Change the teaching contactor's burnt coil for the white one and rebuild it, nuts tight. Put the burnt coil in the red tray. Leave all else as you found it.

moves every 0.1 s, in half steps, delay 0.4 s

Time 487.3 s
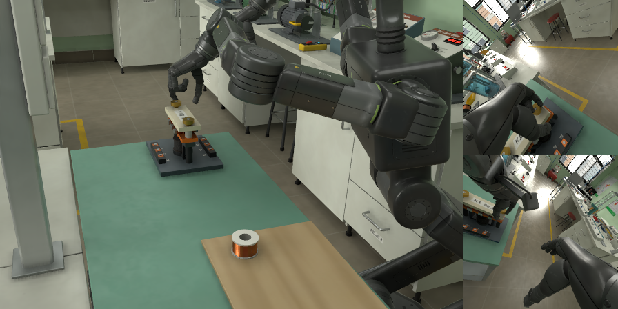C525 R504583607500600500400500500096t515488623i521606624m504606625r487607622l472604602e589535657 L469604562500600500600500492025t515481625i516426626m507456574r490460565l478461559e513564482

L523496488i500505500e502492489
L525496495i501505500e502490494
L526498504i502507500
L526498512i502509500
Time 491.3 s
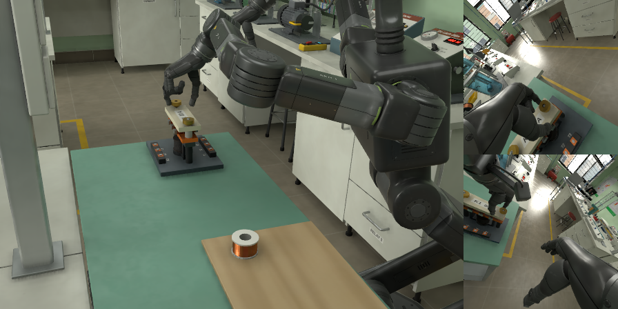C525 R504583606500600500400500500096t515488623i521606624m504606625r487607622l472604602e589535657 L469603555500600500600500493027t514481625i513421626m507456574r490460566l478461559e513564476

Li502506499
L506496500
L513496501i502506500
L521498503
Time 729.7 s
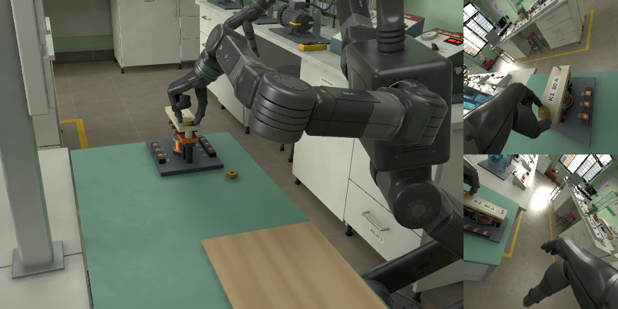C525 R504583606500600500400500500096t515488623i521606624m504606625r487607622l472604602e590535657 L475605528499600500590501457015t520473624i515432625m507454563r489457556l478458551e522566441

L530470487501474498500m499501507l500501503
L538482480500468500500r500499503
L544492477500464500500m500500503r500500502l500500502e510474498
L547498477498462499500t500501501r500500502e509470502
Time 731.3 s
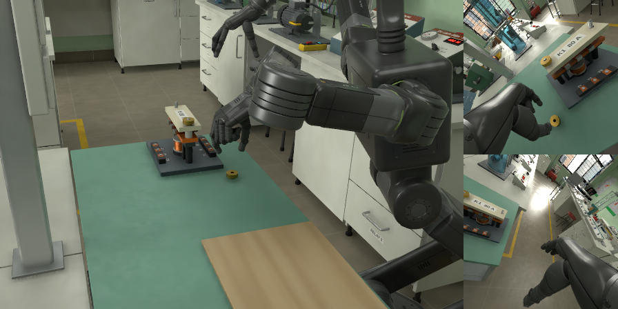C525 R504583606500600500400500500096t515488623i521606624m504606625r487607622l472604602e590535657 L502622515500600500595500531025t515481625i515426625m506457574r490459566l478461560e521564444

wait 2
L501508498
L503518500
L503530500
L503536500t499496500i500503500
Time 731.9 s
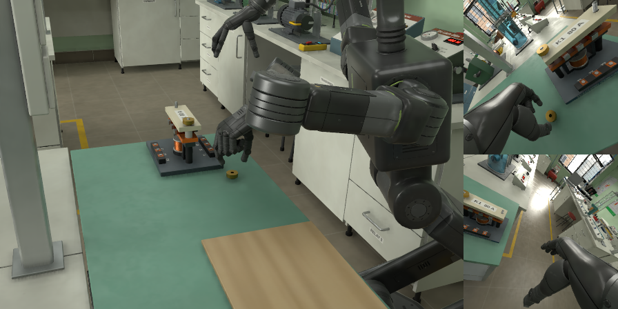C525 R504583606500600500400500500096t515488623i521606624m504606625r487607622l472604602e590535657 L502625515500600500594499533025t515481625i515426625m506457574r490459566l478461560e520565445

L503532500t499491500i500508500
L501520498t500487500i501512500
L501508498t500494500i500507500
Lt501495499i501504499m500499499r500500499l501499499
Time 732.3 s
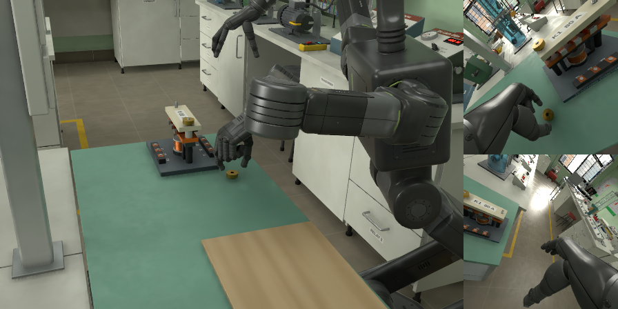C525 R504583606500600500400500500096t515488623i521606624m504606625r487607622l472604602e590535657 L502631515501600500594499533024t515480625i515426625m506457574r490459566l478461560e519569446

Lt501494498i501505498m500500497r500500497l501499497
L501500498500502500500
L501498498t500492498i500508498m500500497r500500497l501500497
Lm500500497r500500497l500500498
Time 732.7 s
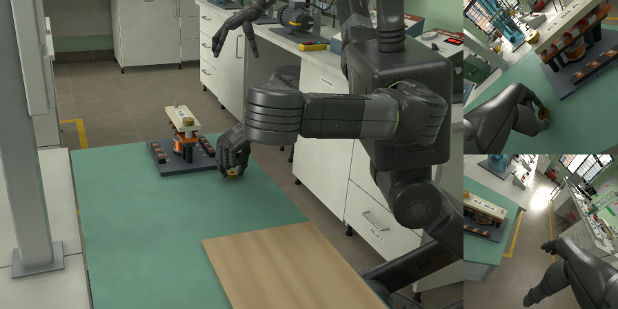C525 R504583606500600500400500500096t515488623i521606624m504606625r487607622l472604602e590535657 L502633515500600500594500533012t515472625i515433626m506457574r490459566l478461560e518571446

Lm500500497l500500498
Lt501492498m500500497r500500497l500500498
hold
L503490497m500500497r500499497l501499498
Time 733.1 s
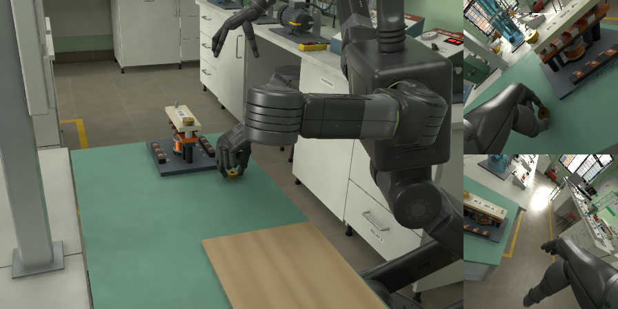C525 R504583606500600500400500500096t515488623i521606624m504606625r487607622l472604602e590535657 L502634515500600500595499532011t515472624i515434625m507456570r490459562l479460556e518571446

L501476498
L500452500
L496426505m500499499r500499499l500499499e510452501
L491408511500502500500
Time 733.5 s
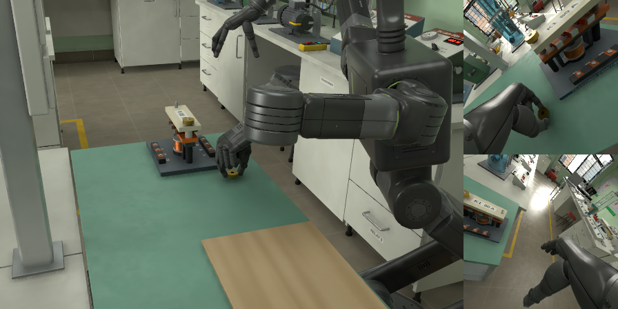C525 R504583606500600500400500500096t515488623i521606624m504606625r487607622l472604602e590535657 L502634515500600500595499532011t515471624i515434625m507456567r490460560l479460554e518571446

L484400521500506500500
L477404530500508500500
L468406536500510500500
L459424547500512500500
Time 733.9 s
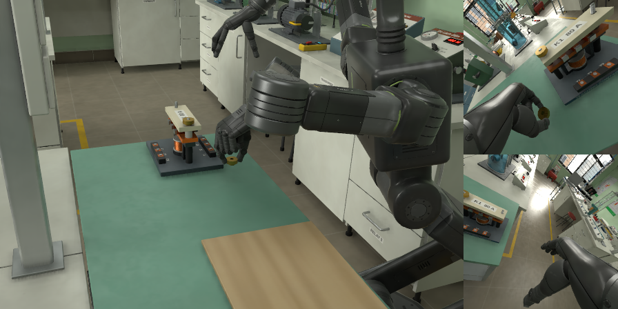C525 R504583606500600500400500500096t515488623i521606624m504606625r487607622l472604602e590535657 L502622516500600500595500532011t515471624i515434625m507456565r490458558l479459552e520566445

L447450560500516500500e492476546
L438474571502520501500
L434488575500522503500
L433498577500522503500t499493499
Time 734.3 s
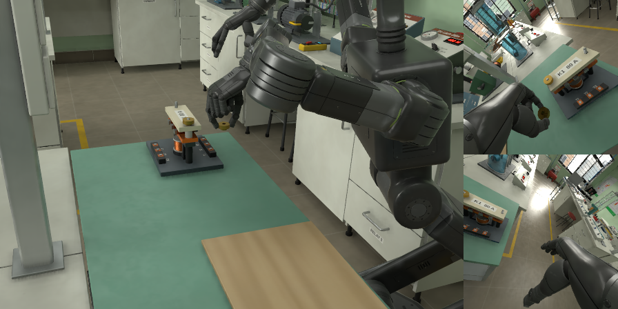C525 R504583606500600500400500500096t515488623i521606624m504606625r487607622l472604602e590535657 L496602523501600500596499526011t515471624i515434625m507456565r490458558l479459552e521556449

L433500577502522501500
L434500575502520501500
L436500574502520501500
L446502562503516503500
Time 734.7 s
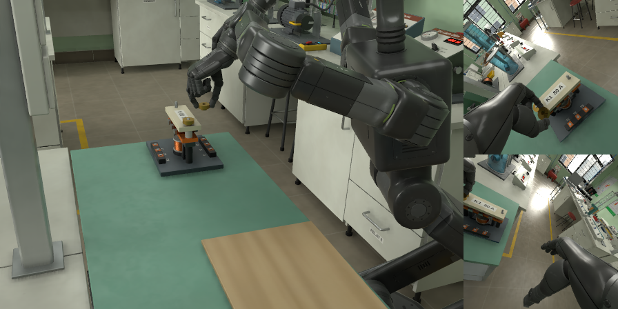C525 R504583606500600500400500500096t515488623i521606624m504606625r487607622l472604602e590535657 L480598540501600499599499510012t515471624i515434625m507456565r490458558l479459552e517554464

L465506541503512503500e497506540
L483506520e500500521
L495502503500502503500t501492498e499504507
Le499506502
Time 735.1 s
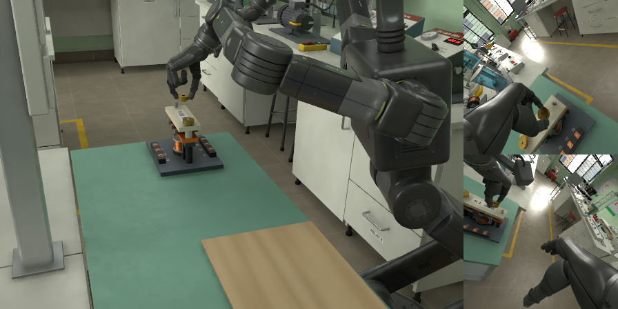C525 R504583606500600500400500500096t515488623i521606624m504606625r487607622l472604602e590535657 L469598554501600499600499497012t514471625i515434625m507456565r490458558l479459552e515557475

hold
hold
hold
hold
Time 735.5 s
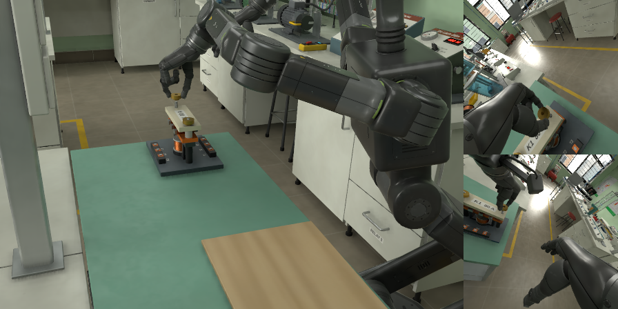C525 R504583606500600500400500500096t515488623i521606624m504606625r487607622l472604602e590535657 L465599558500600500600500493012t514471625i515434625m507456565r490458558l479459552e514558481

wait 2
L503502500
L503506500
L503508500
L501508498
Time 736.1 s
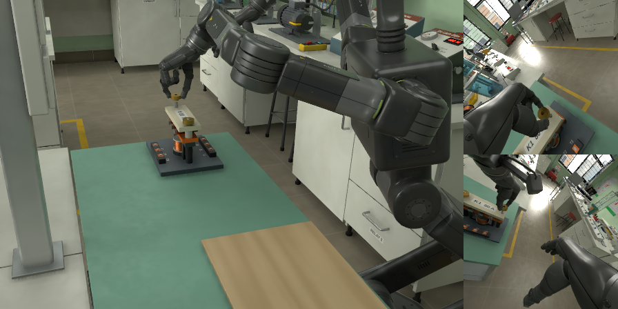C525 R504583606500600500400500500096t515488623i521606624m504606625r487607622l472604602e590535657 L465599558500600500600500494011t514471625i515434625m507456565r490458558l479459552e514558481

L501508498
L503508497
L503506497
L503504497
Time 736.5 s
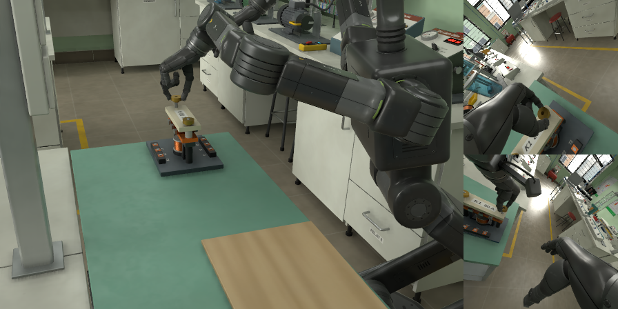C525 R504583606500600500400500500096t515488623i521606624m504606625r487607622l472604602e590535657 L465601559500600500600500494011t514471625i515434625m507456565r490458558l479459552e514559481

hold
hold
hold
L501498498t501496499i501504499
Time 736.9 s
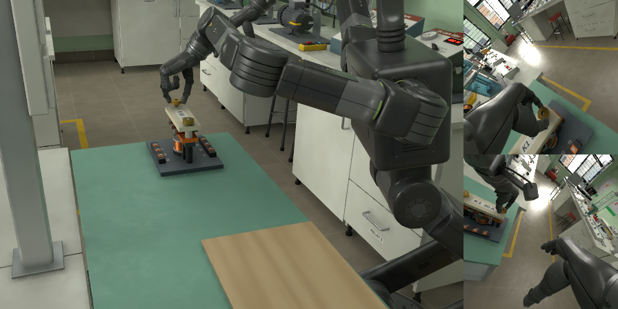C525 R504583606500600500400500500096t515488623i521606624m504606625r487607622l472604602e590535657 L465603559500600500600500494011t514471625i515434625m507456565r490458558l479459552e514560481

L501500498t500501500i500501500
Li500499500
Lt500501500i500498500
Lt500502500i500498500
L506498500t500503500i500497500
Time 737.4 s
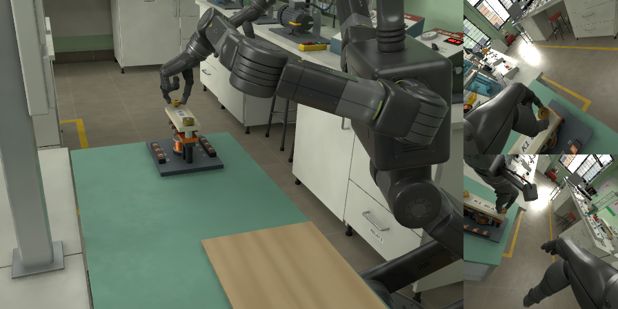C525 R504583606500600500400500500096t515488623i521606624m504606625r487607622l472604602e590535657 L465603559500600500600500494012t514471625i515433625m507456565r490458558l479459552e514560481

L518496507t500508500i500493500m500501504r500500502l500501502
L531494513t501507500i500495500m500500506
L534494516m500501507r500502506l501503504
L529496512m499500505r500501505
L529498504i501506500m499500503r500501505l501502503
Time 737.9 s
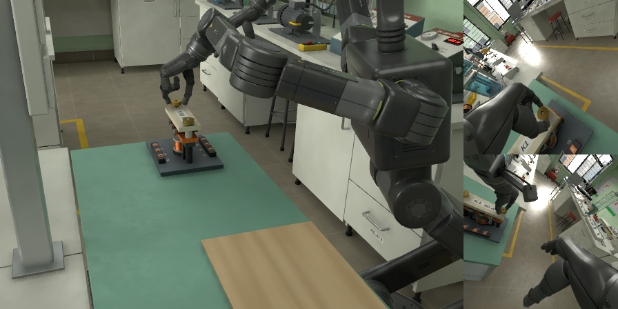C525 R504583606500600500400500500096t515488623i521606624m504606625r487607622l472604602e590535657 L465603559500600500600500494017t514475625i515430625m507456565r490458558l479459552e514560481

L528498492i501508500m500500502r500500502l500500502e504488490
L524496481r500500502e503490481
L517496475i499508499m500500501l500500501
L509498468l500500501
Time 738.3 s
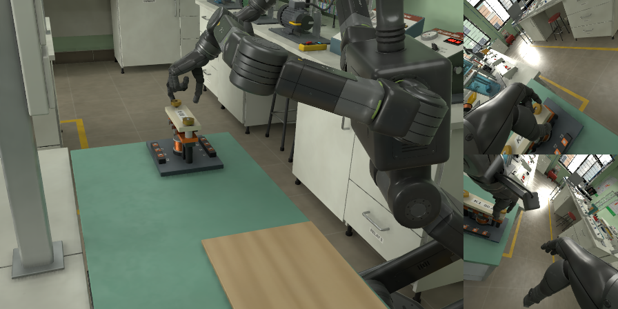C525 R504583606500600500400500500096t515488623i521606624m504606625r487607622l472604602e590535657 L471603562500600500600500494028t515481625i515420626m506457573r490460564l479462556e514560482

L500500466
L491500471i499498500l500499501
L484500478i499497500
L479500484i499495501
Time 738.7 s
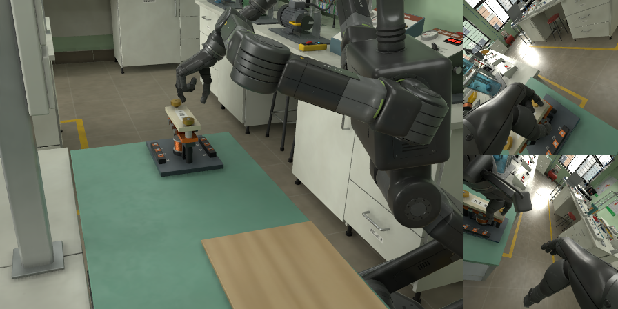C525 R504583606500600500400500500096t515488623i521606624m504606625r487607622l472604602e590534657 L475603560500600500600500493023t515481625i516429625m506457574r490460566l479462558e514558480

L477498490i499492501
L476498500i499490502
L477500512i499488502
L483500522i499488501
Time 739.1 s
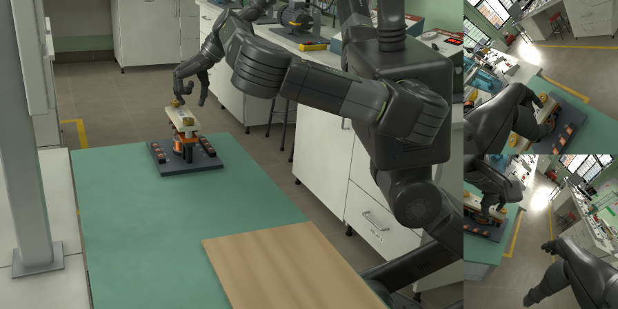C525 R504583606500600500400500500096t515488623i521606624m504606625r487607622l472604602e589534657 L474603555500600500600500493021t515481625i516433624m506457574r490460566l479461559e514559475

L492498530i500491500
L503496530
L512496523i501501500
L518496516i501504500
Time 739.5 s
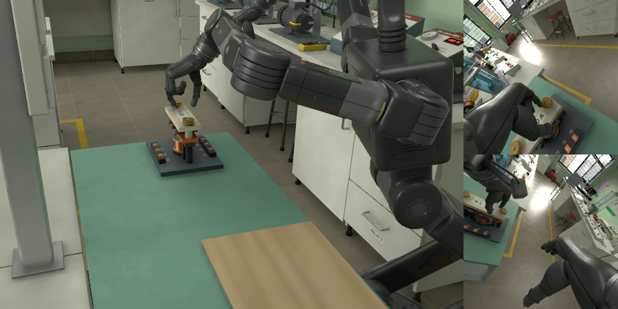C525 R504583606500600500400500500096t515488623i521606624m504606625r487607622l472604602e589535657 L468603555500600500600500494026t515481625i514423626m506457574r490460566l479461559e514560477

L521498510i501506500
L524498503i501507500e503492500
L527498494i500509500e502492491
L524498484i500511500e502494483
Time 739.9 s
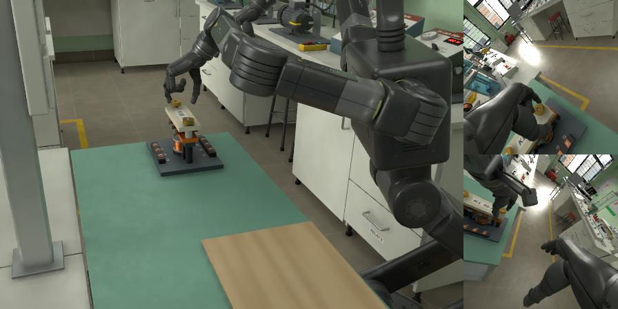C525 R504583607500600500400500500096t515488623i521606624m504606625r487607622l472604602e590535657 L469603561500600500600500494029t515481625i514419625m506457574r490460566l479461559e514560481

L519498475i499511499
L510498467
L500498466i498503499
L492500472i499499500
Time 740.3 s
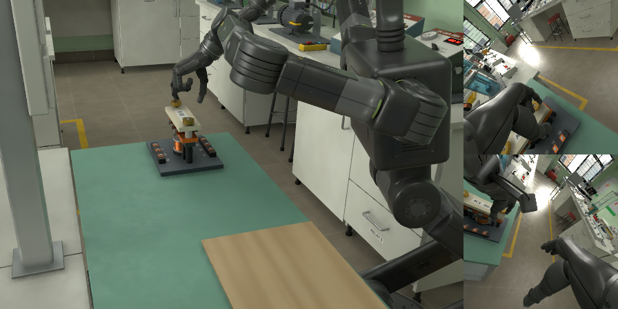C525 R504583607500600500400500500096t515488623i521606624m504606625r487607622l472604602e590535657 L473603562500600500600500493027t515481625i516421626m506456574r490460566l479461559e514559482

L486500480i499497500
L481500486i499496500
L477498493i499494501
L476498500i499492501
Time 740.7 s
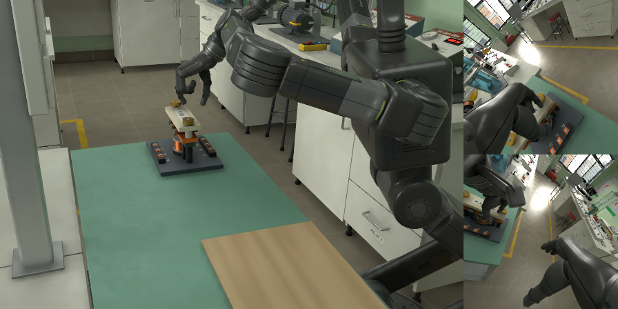C525 R504583606500600500400500500096t515488623i521606624m504606625r487607622l472604602e590534657 L475603556500600500600500493022t515481625i515432625m506457574r490460566l479461559e514558476

L478500513i499490502
L484500521i500490501
L494500529i500492501
L503496530i501497500
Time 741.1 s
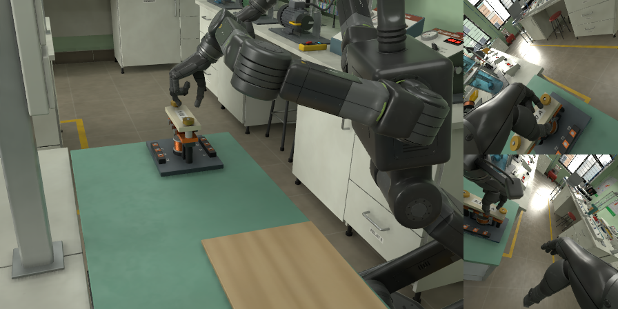C525 R504583606500600500400500500096t515488623i521606624m504606625r487607622l472604602e590535657 L471603554500600500600500494021t515481625i515433624m506457574r490460566l479461559e514559474

L512496526i501501500
L517496517i501503500
L522498511i501505500e502494510
L526498501i501506500e503490500
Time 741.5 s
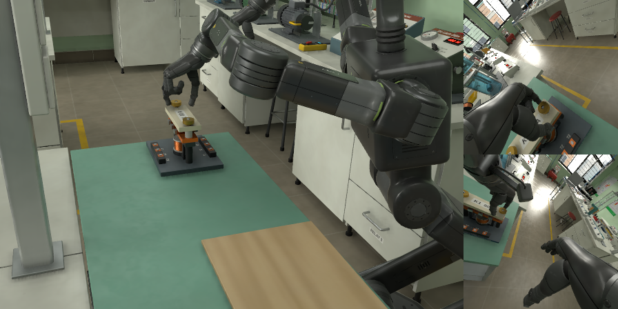C525 R504583607500600500400500500096t515488623i521606624m504606625r487607622l472604602e590535657 L468604559500600500600500494028t515481625i514420626m506457574r490460566l479461559e514560480

L527498494i500508500
L524498484i500509499
L519498475i499509499
L510498467i498507499
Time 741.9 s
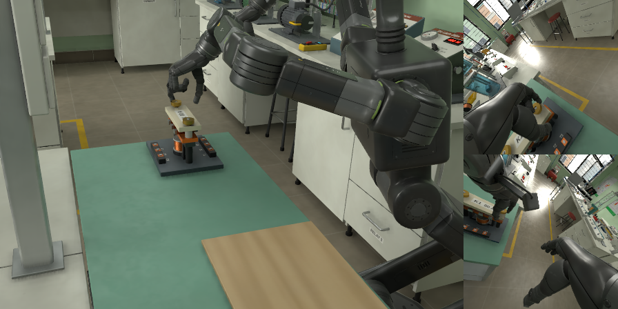C525 R504583606500600500400500500096t515488623i521606624m504606625r487607622l472604602e590535657 L471604562500600500600500493029t515481625i516419626m506456574r490460566l479461559e514559482

L499498465i498503499
L491500471i498499500
L486500477i499497500
L481500486i498495501
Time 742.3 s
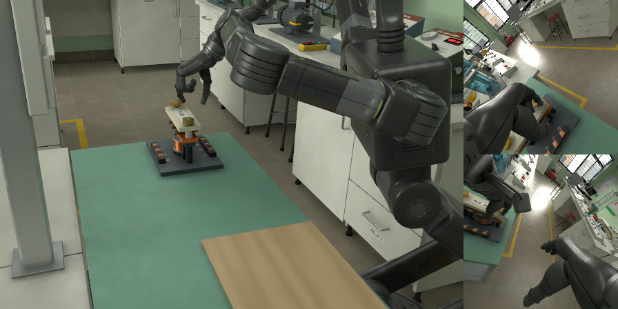C525 R504583606500600500400500500096t515488623i521606624m504606625r487607622l472604602e590535657 L476603559500600500600500493023t515481625i516430625m506457574r490460566l479461559e514559478

L475500492i498493501
L477500502i499491501
L478500513i499489502
L484500521i499490501
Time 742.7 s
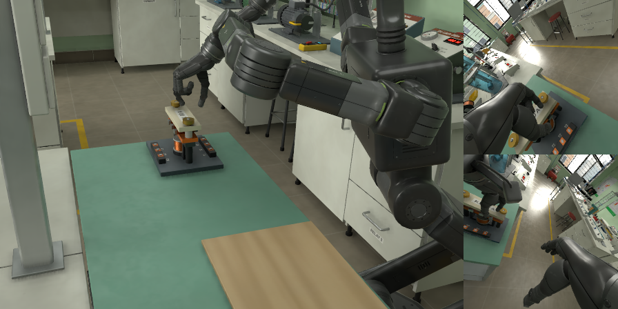C525 R504583606500600500400500500096t515488623i521606624m504606625r487607622l472604602e589535657 L473603554500600500600500493021t515481625i515433624m506457574r490460566l479461559e514559475

L492498527i500493501
L500496518i501498500
hold
Li501504500
